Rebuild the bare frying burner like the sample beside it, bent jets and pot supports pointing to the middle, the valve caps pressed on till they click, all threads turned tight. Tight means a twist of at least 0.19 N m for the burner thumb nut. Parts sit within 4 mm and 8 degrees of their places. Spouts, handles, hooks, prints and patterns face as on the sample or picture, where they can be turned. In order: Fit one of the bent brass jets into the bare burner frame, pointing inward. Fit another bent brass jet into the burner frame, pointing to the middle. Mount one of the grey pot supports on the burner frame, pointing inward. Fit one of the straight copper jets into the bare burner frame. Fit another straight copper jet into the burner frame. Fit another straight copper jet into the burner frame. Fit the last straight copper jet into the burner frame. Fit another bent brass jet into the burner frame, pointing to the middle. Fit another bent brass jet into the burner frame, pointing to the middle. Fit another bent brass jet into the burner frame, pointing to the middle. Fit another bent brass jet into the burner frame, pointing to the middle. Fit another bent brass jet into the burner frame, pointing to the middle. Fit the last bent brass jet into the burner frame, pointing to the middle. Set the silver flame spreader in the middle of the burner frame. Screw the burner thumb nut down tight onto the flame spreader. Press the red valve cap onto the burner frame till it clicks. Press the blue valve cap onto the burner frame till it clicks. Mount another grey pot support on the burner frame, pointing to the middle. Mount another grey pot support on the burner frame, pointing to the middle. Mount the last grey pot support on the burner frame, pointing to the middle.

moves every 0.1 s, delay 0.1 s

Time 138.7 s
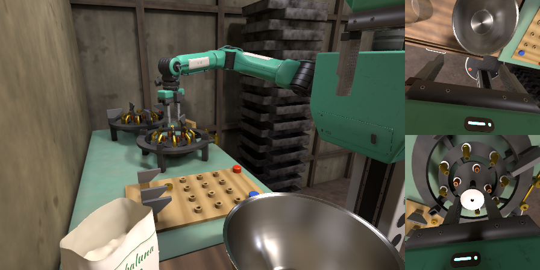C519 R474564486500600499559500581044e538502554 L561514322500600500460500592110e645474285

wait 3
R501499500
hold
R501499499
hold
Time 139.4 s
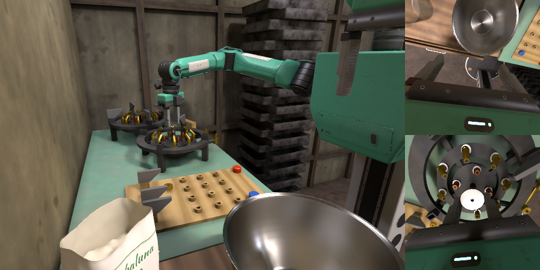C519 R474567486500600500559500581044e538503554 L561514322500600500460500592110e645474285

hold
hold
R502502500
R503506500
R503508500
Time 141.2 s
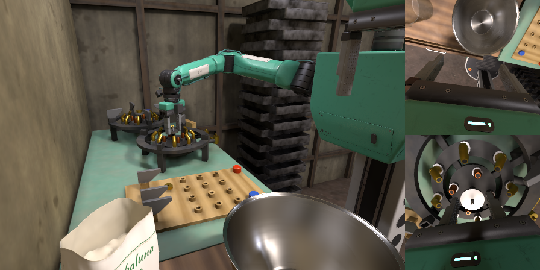C519 R474575486500600499559501581057e537506554 L561514322500600500460500592110e645474285

R501492498500498500500
R501481495500495500500
R501474487500484500500
R502476476500468500500e490488485
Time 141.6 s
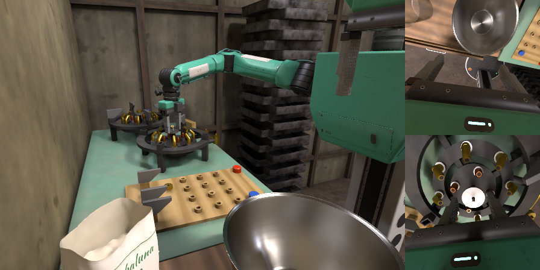C519 R474572485500600499556500583057e537505553 L561514322500600500460500592110e645474285

R503483467500457500487e485487478
R503491463500454500500e483490475
R503498463500452500500e482495474
R502502464500452500500e483497474
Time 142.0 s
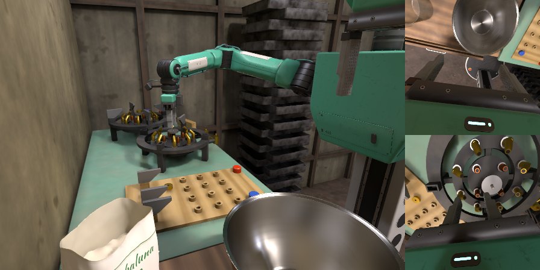C519 R475565473500600500504500600044e532500546 L561514322500600500460500592110e645474285

R502504464500452500500
R503506464500452500500
R503507464500453500500
R503508464499453500500
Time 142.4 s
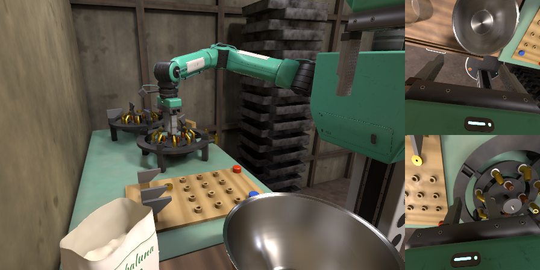C519 R475567458500600500439500579044e525500535 L561514322500600500460500592110e645474285

R503509464499452500500e485503470
R503511464500452500500e486503469
R502511464500452500500e486507468
R502513465500453500500e487509468
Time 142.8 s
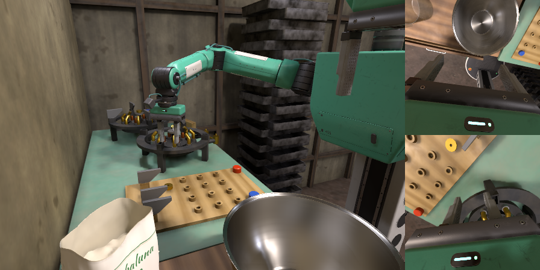C519 R476571442500600500402500521044e519501524 L561514322500600500460500592110e645474285

R502516464499452500500e488511468
R503519465499453500500e489513468
R503525466499454500500e490516468
R503534468500457500500
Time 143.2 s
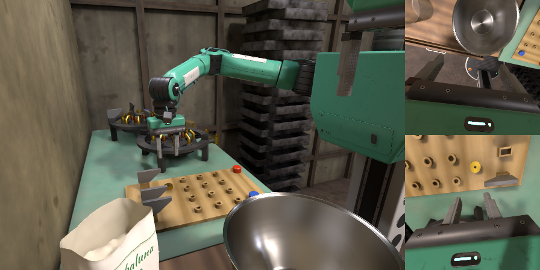C519 R476578427500600500411500455044e514505511 L561514322500600500460500592110e645474285

R502537477500468500500
R502531489500484500500
R501520498
hold
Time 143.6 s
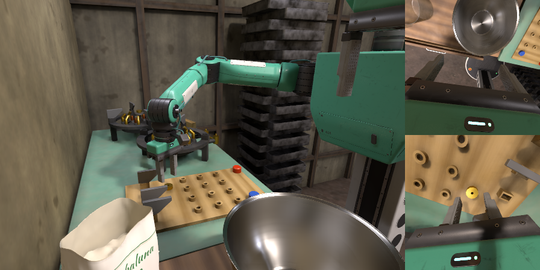C519 R477592417501600500440500420044e511513501 L561514322500600500460500592110e645474285

R501501501499500500500
hold
hold
R500503501
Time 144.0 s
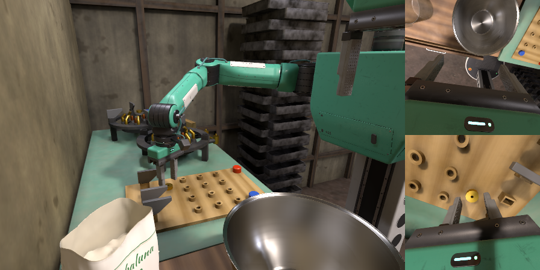C519 R477595417500600499441500419044e511515500 L561514322500600500460500592110e645474285

R500507502500500501500
R501510502
R501510501
R501508500
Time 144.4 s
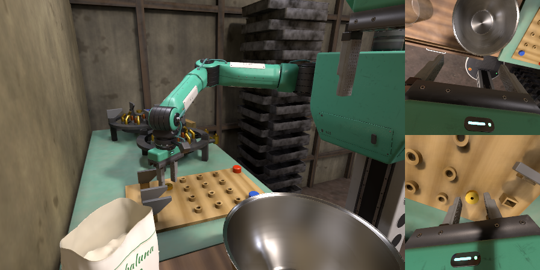C519 R477597417500600500441500419044e511516500 L561514322500600500460500592110e645474285

R501505500
hold
hold
R501499501500500500460
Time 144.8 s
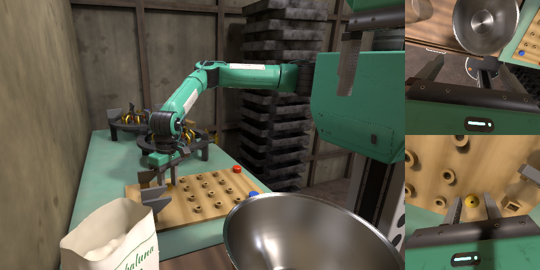C519 R477600417500600500441499419044e511517500 L561514322500600500460500592110e645474285

R500499501500500500460
R500499501500500500460
hold
hold
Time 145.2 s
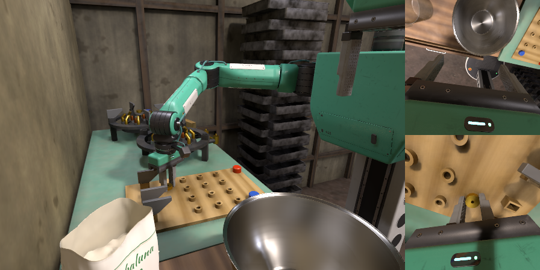C519 R477600417500600500441500419026e511517500 L561514322500600500460500592110e645474285

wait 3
R501499501
hold
hold
R501488501
R501476503
R500460508500497500500
R500451515500493500500e505476516
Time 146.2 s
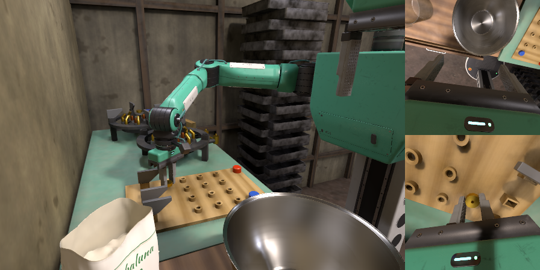C519 R477596417500600499441499419026e511515501 L561514322500600500460500592110e645474285

R499448524500488500500
R499454532500484500500
R499464538500482499500
R499471540500481499500
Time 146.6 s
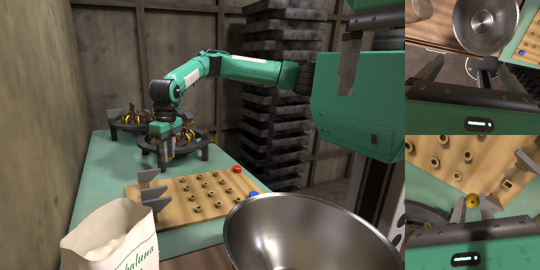C519 R476576427499600499455499411026e514506512 L561514322500600500460500592110e645474285

R498478540501480500500
R499481540501480500500
R499485540500480500500
R499487541500480500500e514499529
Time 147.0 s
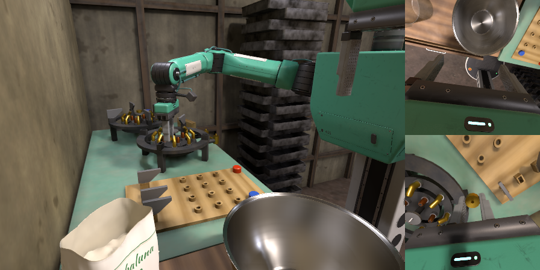C519 R476566443500600499482499402026e519504526 L561514322500600500460500592110e645474285

R499490541500480500500e514498526
R499490540501480500500e514501525
R499491540501480500500
R499492540500480500500
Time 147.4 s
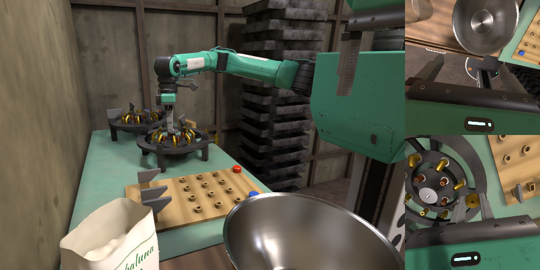C519 R475562460500600499511499401026e526504539 L561514322500600500460500592110e645474285

R499494540500480500500
R500497540500480500500
R500502538500481500500
R499509533500483500500
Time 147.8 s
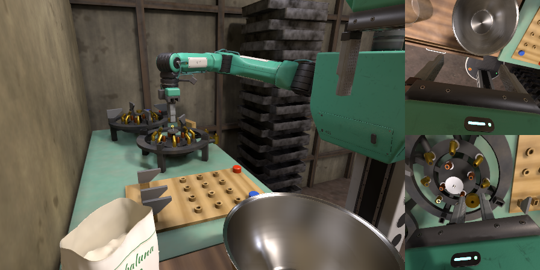C519 R474559477500600499540499408026e534507550 L561514322500600500460500592110e645474285

R500514521501489500500
R501516508
R501511500
hold
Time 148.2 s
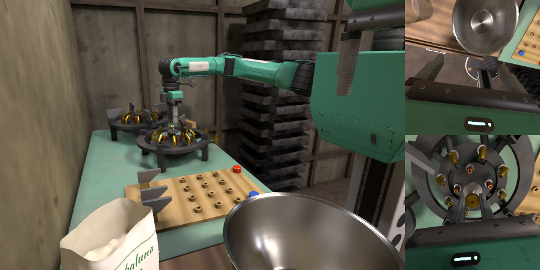C519 R474565487500600499554499416026e538511555 L561514322500600500460500592110e645474285

hold
hold
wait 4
R502502499
R502506500
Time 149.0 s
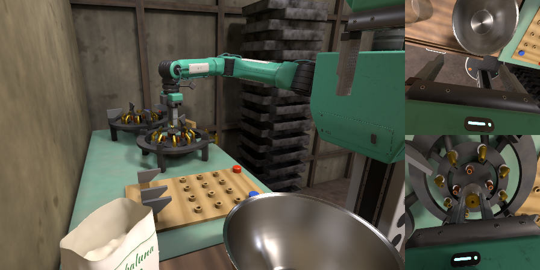C519 R474566486500600499554499416026e538511555 L561514322500600500460500592110e645474285

R501508500e499500499
R501508500e499499499
R501507500e498500498
R501507500e498502498
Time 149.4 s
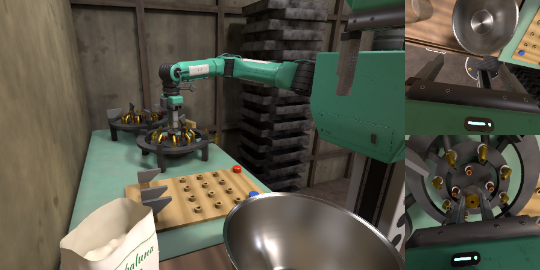C519 R474569486500600499554500416026e538511555 L561514322500600500460500592110e645474285

Re499502499
R501500499
hold
hold
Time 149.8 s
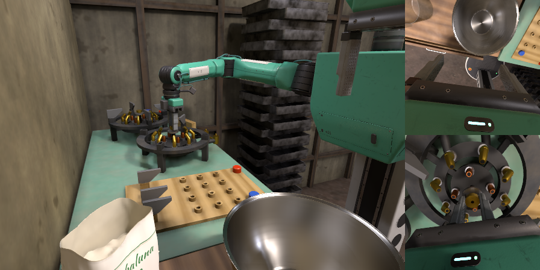C519 R474571486500600499554499416026e537512555 L561514322500600500460500592110e645474285

R501499499500522500500
R501499499500545500500
R501499499500556501500e499496498
R501499500500557501500
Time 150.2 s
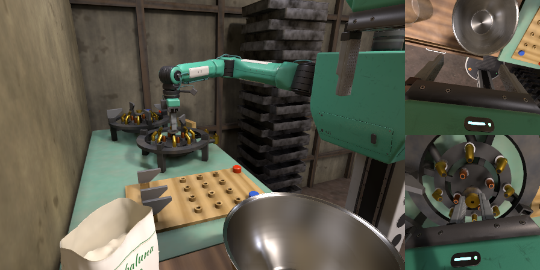C519 R474571486500600499516499401026e537512555 L561514322500600500460500592110e645474285

R501499500500557500500
R501500500500557500500
R501500500500557501500e499499499
R501500500500556500500
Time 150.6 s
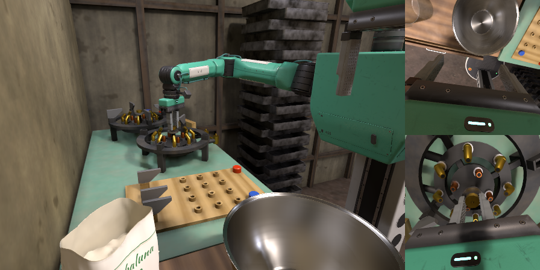C519 R474571486500600499438499421026e538512555 L561514322500600500460500592110e645474285

R501500500500557500500
R501500500500557500500e499496498
R501500500500556500500
R501500500500557500500
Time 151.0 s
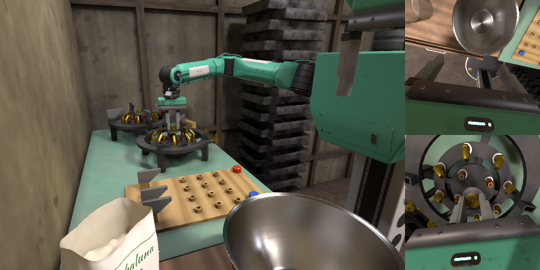C519 R474571486500600499400500492026e538511555 L561514322500600500460500592110e645474285

R501500500500557500500
R501500500500556500500
R501500500500557500500e498498498
R502500500500556500500
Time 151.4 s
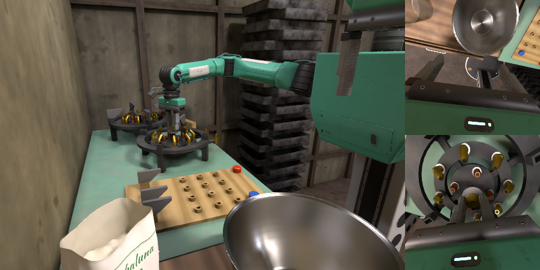C519 R474571486500600499426501567026e538511555 L561514322500600500460500592110e645474285

R502500500500557500500
R502500500500557500500e499497498
R502500500500556500500
R502500500500556500500
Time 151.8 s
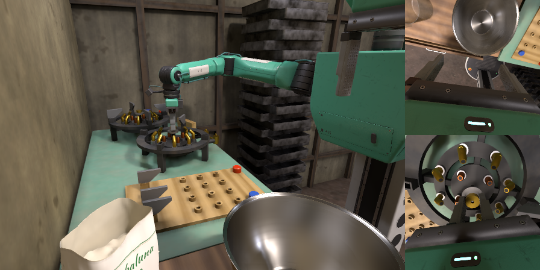C519 R474571486500600499499501600026e538510555 L561514322500600500460500592110e645474285

R502500499500557500500
R502500499500557500500e498496497
R502500499500556500500
R502500499500556500500
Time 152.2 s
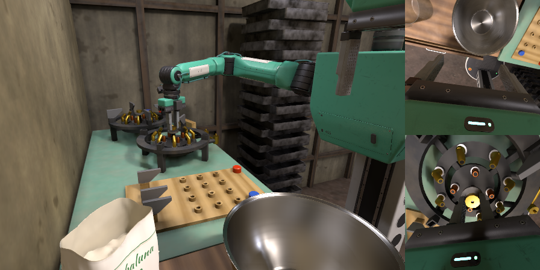C519 R474571486499600499573501569026e538509555 L561514322500600500460500592110e645474285

R502500499500557500500
R502500499500557500500e498496497
R501500499499557500500
R501500499499553500500
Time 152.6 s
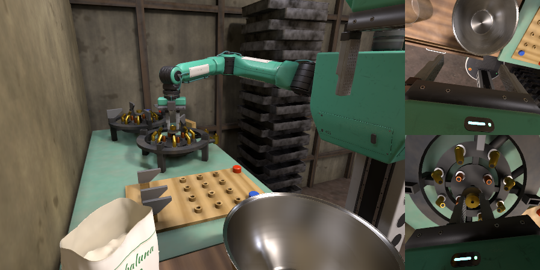C519 R474572486499600500600500493026e538508555 L561514322500600500460500592110e645474285

R501500499500534500500
hold
hold
hold
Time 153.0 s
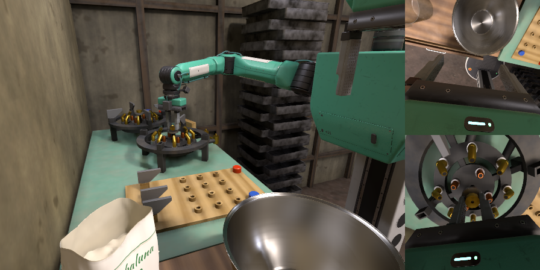C519 R474572486500600500589500455026e538508555 L561514322500600500460500592110e645474285

R501500499499500500513
hold
R501500499500499500500
hold
R502498500500487500500
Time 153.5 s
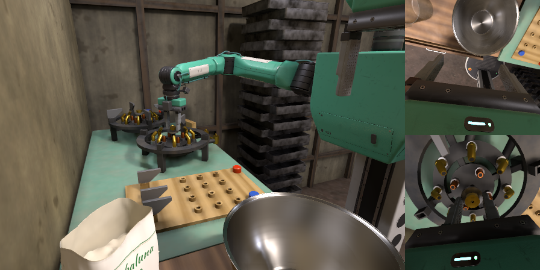C519 R474572486500600499589500455039e538508555 L561514322500600500460500592110e645474285

R502498501500465500500
R501499500500449500500e499500499
R501499500500443500500
R501499500500443500500
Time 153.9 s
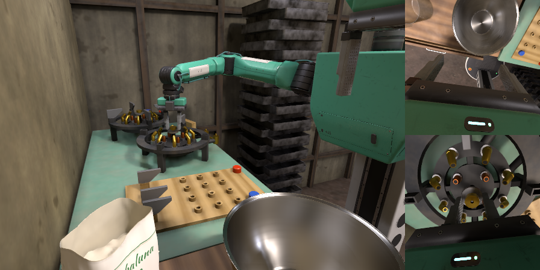C519 R474572486500600499600500496039e538509555 L561514322500600500460500592110e645474285

R501499500500443500500e499500499
R501499500500443501500
R501498500500442501500
R501499500500442500500
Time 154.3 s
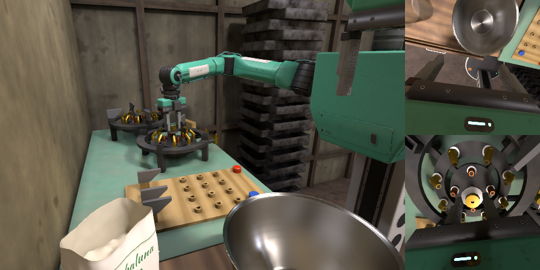C519 R474572486500600499571501571039e538509555 L561514322500600500460500592110e645474285

R501499500500442500500e498500498
R501499500500442500500
R501499500500442500500
R501499500500443500500e499500499
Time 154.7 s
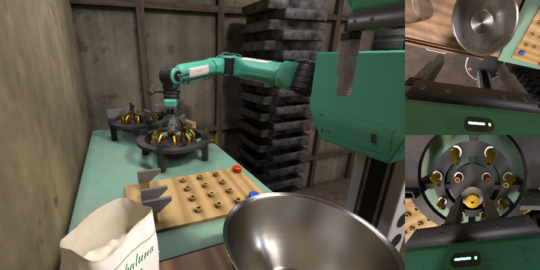C519 R474572486500600499494501600039e538510555 L561514322500600500460500592110e645474285

R501499500500443500500
R501499499500442500500
R501499499500442500500
R501499500500443500500e499498498
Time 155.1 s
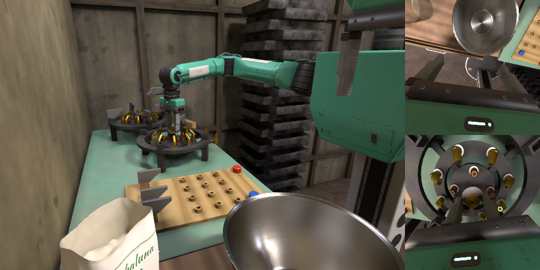C519 R474572486500600499422500563039e537511555 L561514322500600500460500592110e645474285

R501499500500443500500
R501498500500442500500
R501498500500443500500
R501499501500442500500
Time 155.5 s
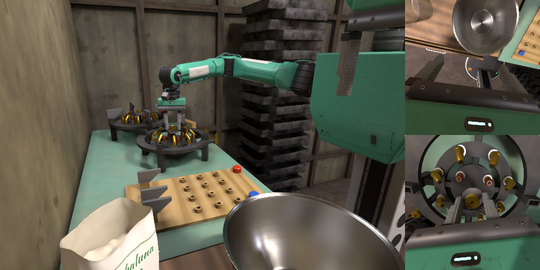C519 R474572486500600500401500485039e537511555 L561514322500600500460500592110e645474285

R502500500500442500500e499499499
R502499500500442500500
R501498499500443500500
R501499500500443500500
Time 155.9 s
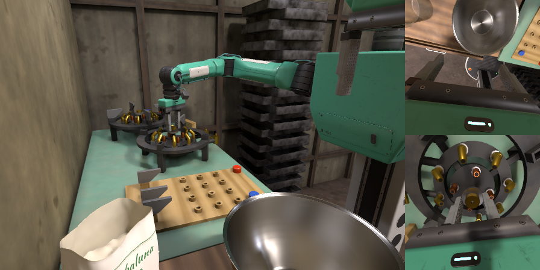C519 R474572486500600499446499416039e538511555 L561514322500600500460500592110e645474285

R501499500500442500500e498501498
R501500500500442500500
R501499500500442500500
R501499500500455500500e498500498
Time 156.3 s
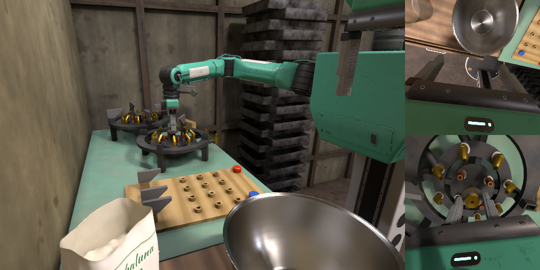C519 R474572486500600499525499403039e538512555 L561514322500600500460500592110e645474285

R501498500500478500500
hold
R501499500500499500500
R501499500500500500461
